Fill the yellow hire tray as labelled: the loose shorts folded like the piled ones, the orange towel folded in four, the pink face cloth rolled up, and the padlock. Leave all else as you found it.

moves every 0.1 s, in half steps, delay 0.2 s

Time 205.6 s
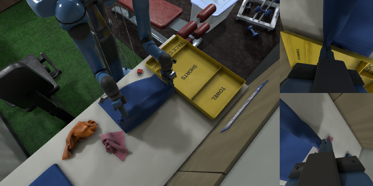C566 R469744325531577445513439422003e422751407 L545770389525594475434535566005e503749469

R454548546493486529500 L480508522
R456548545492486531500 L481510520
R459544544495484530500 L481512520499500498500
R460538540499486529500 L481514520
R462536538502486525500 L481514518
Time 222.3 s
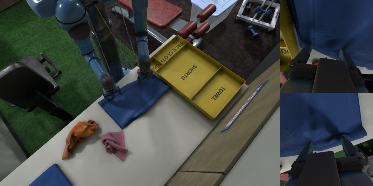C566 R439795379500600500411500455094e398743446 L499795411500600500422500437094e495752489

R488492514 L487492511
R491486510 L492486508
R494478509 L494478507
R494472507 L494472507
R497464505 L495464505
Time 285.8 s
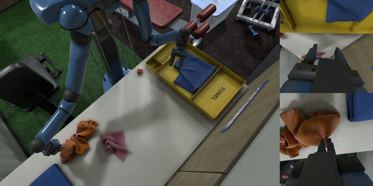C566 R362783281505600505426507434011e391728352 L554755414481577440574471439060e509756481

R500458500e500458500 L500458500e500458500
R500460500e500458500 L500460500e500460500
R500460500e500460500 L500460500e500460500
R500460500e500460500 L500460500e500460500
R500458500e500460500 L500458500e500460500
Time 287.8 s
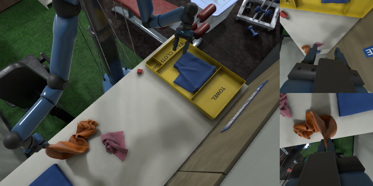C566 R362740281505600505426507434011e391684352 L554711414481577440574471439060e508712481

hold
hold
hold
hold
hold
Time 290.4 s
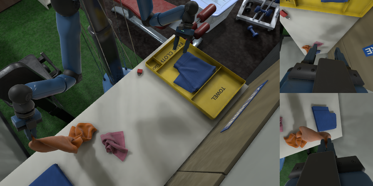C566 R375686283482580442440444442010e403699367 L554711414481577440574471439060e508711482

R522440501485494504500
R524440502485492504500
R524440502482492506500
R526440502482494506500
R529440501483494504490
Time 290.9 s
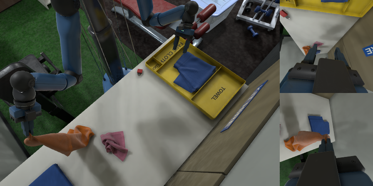C566 R382668284482567428448431449006e404698365 L554711414481577440574471439060e508711482

R529440501483494504500
R529440501482492506500
R531442501484492506500
R533444502482494506500
R533446502482494506500
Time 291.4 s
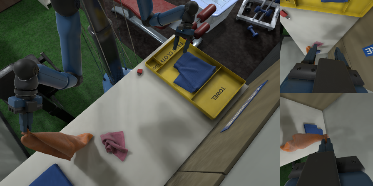C566 R391652284484554417455422458006e406695361 L554711414481577440574471439060e508711482

R534448502482494506500
R536450503485492504500
R538452503485490504500
R541454502486488505500
R543456500487488503500
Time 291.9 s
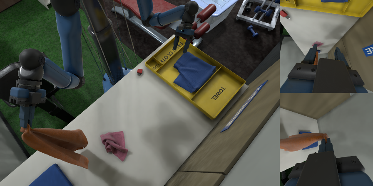C566 R400640284487542410461415466005e410693357 L554711414481577440574471439060e508711482

R548456499487488503500
R551458500489488503500
R556460499489488503500
R556462499487488503500
R552466498487488503500
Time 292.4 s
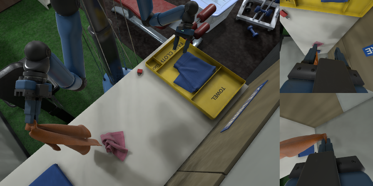C566 R415627284497530405467410472005e416689352 L554711414481577440574471439060e508711482

R533478500
hold
hold
hold
hold
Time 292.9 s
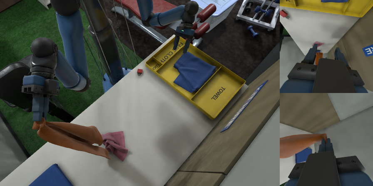C566 R421624284501526404469408475005e420687350 L554711414480577440574471439060e508711482

hold
hold
hold
hold
hold
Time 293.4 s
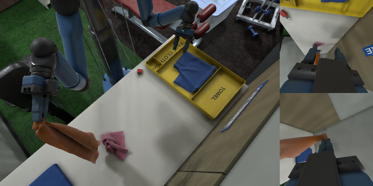C566 R421624284501526404469408475005e420687350 L554711414481577440574471439060e508711482

hold
hold
hold
hold
hold
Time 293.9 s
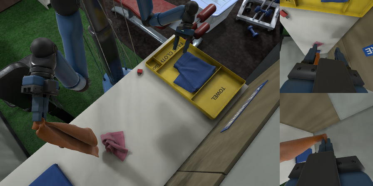C566 R420624284501526404469408475005e420687350 L554711414481577440574471439060e508711482

hold
hold
hold
hold
hold
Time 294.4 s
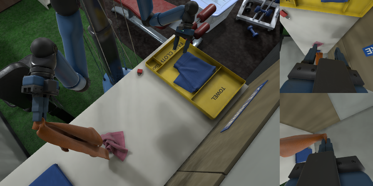C566 R421624284501526404469408475005e420687350 L554711414481577440574471439060e508711482

hold
hold
hold
hold
hold
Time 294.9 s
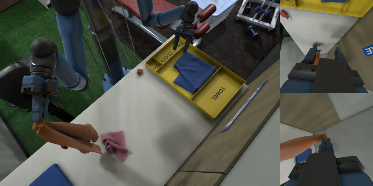C566 R421624284501526404469408475005e420687350 L554711414481577440574471439060e508711482

hold
hold
hold
hold
hold
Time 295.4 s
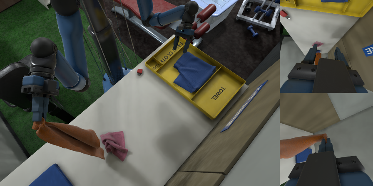C566 R421624284501526404469408475005e420687350 L554711414481577440574471439060e508711482

hold
hold
hold
R526498502498492501500 L497498497498500501503
R553498502497486503500 L494496492493500502505
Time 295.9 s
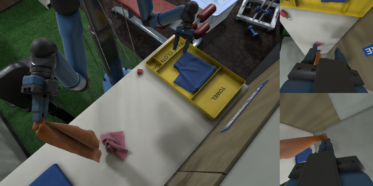C566 R421624284501526404469408475005e420687350 L554711414481577440574471439060e508711482

R563500505499486504500 L494496492491500502500
R562500507499486504500 L496494493491500502507
R562498509499484504500 L494494490493500504500
R562498509500484502500 L492494490493500504500
R561498511500486502500 L492494492491500502503
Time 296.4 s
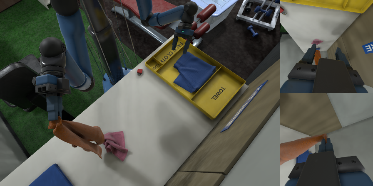C566 R438624285515526404476407471005e427688351 L552710411478572434575469441067e507712482

R558498514499486504500 L492494492491500502505
R557498518499484504500 L494494492493500502500
R557500520500484502500 L494496492493500504500
R556500522500484502500 L492496492493500504500
R556498524499484504500 L494494492491500502505
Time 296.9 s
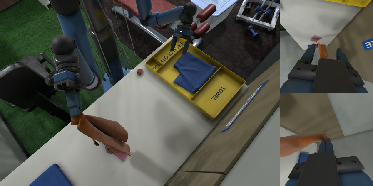C566 R453624289526526407482407469005e435688353 L550708409476567430575467443072e505712483

R555498528497484503500 L494494490491500502500
R555500530497484503500 L494494490493500502500
R554500532499484504500 L492494492493502504500
R554500532499482504500 L492494492491502504505
R556500532499482504500 L494496492491500502500
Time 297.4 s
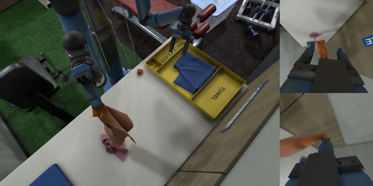C566 R468624296538526411489406468005e442688356 L548707406474561425576465445077e504712484

R558502534499482504500 L492494492493500502500
R557500536499482504500 L492494492493500502500
R557502538498482501500 L494494492491500502505
R558502541498482501500 L494494492491500504500
R558502543499484504500 L494494492493500504500
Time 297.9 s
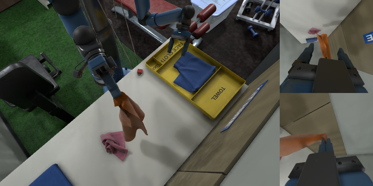C566 R485625307553526419498405468005e450689360 L546706403473554420577463448087e502712485

R558502543499484504500 L492494492493500502500
R557502545499482504500 L492494490493500502505
R557504547499482504500 L494494490491500502500
R554504548499482504500 L494494492491500502500
R554504550497482503500 L494494492493500504500
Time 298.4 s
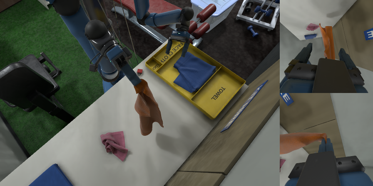C566 R500625318563527427505405469005e458689366 L544704401471548417578462451092e500712486

R552504550497484503500 L493494494493500504500
R532502530500490502500 L495496497
R510500511
hold
hold
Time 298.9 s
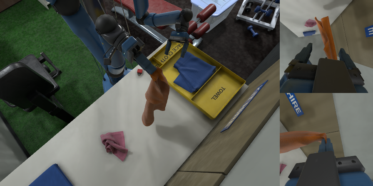C566 R510626327570528434511405471005e463689371 L543703400470543415579461453092e499712487

hold
hold
hold
hold
hold
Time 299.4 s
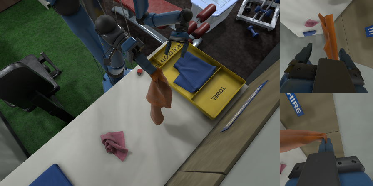C566 R510626327570528434511405471005e462689371 L543703400470543415579461452092e499712487

hold
hold
hold
hold
hold
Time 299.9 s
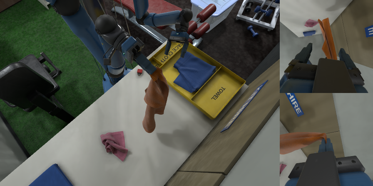C566 R510626327570528434511405471005e462689371 L543703400470543415579461452092e499712487

hold
hold
hold
hold
L500500500
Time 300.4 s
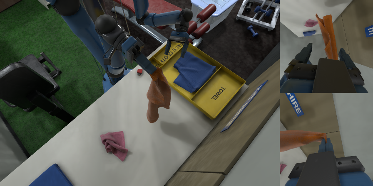C566 R510626327570528434511405471005e462689371 L543703400470543415579461452092e499712487

hold
hold
hold
hold
hold
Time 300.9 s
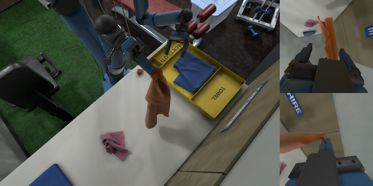C566 R510626327570528434511405471005e462689371 L543703400470543415579461452092e499712487

hold
hold
hold
hold
hold
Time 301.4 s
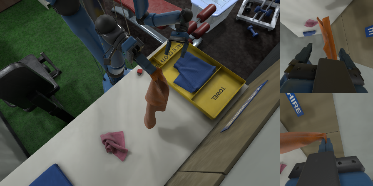C566 R510626327570528434511405471005e462689371 L543703400470543415579461452092e499712487

hold
hold
hold
hold
hold
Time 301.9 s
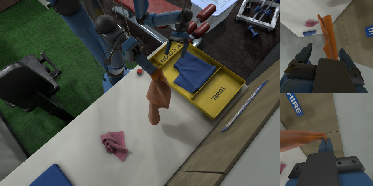C566 R510626327570528434511405471005e462689371 L543703400470543415579461452092e499712487

hold
hold
hold
hold
hold
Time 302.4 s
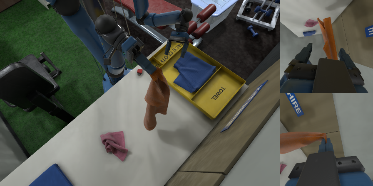C566 R510626327570528434511405471005e462689371 L543703400470543415579461452092e499712487

hold
hold
hold
hold
hold
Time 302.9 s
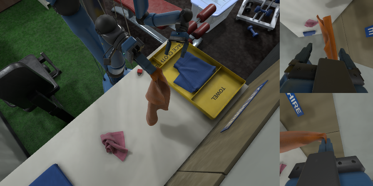C566 R510626327570528434511405471005e462689371 L543703400470543415579461452092e499712487

hold
hold
hold
hold
hold
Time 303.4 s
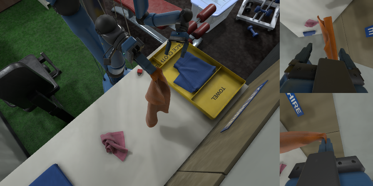C566 R510626327570528434511405471005e462689371 L543703400470543415579461452092e499712487

hold
hold
hold
hold
hold
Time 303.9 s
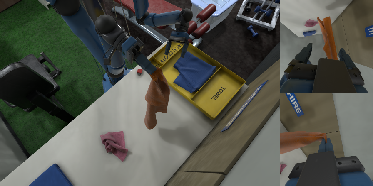C566 R510626327570528434511405471005e462689371 L543703400470543415579461452092e499712487

hold
hold
hold
hold
hold
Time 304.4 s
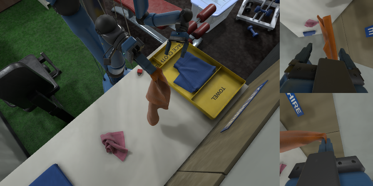C566 R510626327570528434511405471005e462689371 L543703400470543415579461452092e499712487

hold
hold
hold
hold
hold
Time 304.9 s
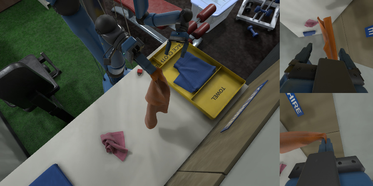C566 R510626327570528434511405471005e462689371 L543703400470543415579461452092e499712487

hold
hold
hold
hold
hold
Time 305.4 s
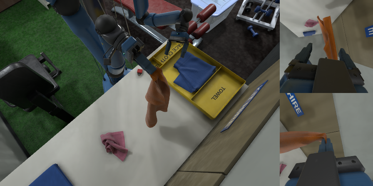C566 R510626327570528434511405471005e462689371 L543703400470543415579461452092e499712487

hold
hold
hold
hold
hold
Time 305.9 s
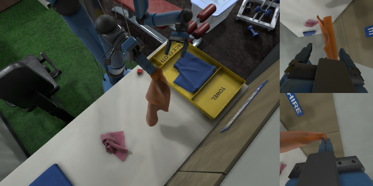C566 R510626327570528434511405471005e462689371 L543703400470543415579461452092e499712487

hold
hold
hold
hold
hold
